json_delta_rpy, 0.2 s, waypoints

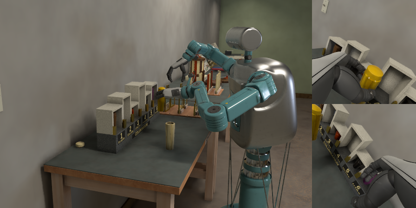R 443 -259 263, -1 -1 -100, 100 -1 -1, 50, tips 15 14 124, 21 80 125, 4 80 125. L 542 -3 224, 43 -82 -37, -89 -45 -1, 34, tips 15 -22 125, 22 -71 126, 4 -70 125. Base. Camera 614 1708 612, -2 -97 -25, -100 2 1

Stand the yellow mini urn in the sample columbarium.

{"right": {"position": {"x": 0.1, "y": 0.0, "z": 0.4}, "grip": 0.53, "thumb": {"thumb_x": -0.1, "thumb_y": -0.1, "thumb_z": -0.2}, "index": {"index_x": 0.7, "index_y": -0.3, "index_z": -0.1}, "middle": {"middle_x": 0.0, "middle_y": -0.2, "middle_z": 0.0}}, "left": {"position": {"x": 24.2, "y": 20.8, "z": -8.0}, "rotation": {"roll": 0.0, "pitch": 0.0, "yaw": 9.5}, "grip": 0.19, "thumb": {"thumb_x": 2.1, "thumb_y": -16.9, "thumb_z": -4.0}, "index": {"index_x": -0.6, "index_y": 12.1, "index_z": -3.0}, "middle": {"middle_x": 0.2, "middle_y": 2.8, "middle_z": -1.5}}, "base": {"forward": 0.1, "left": 0.2, "turn_left": 0.0}}
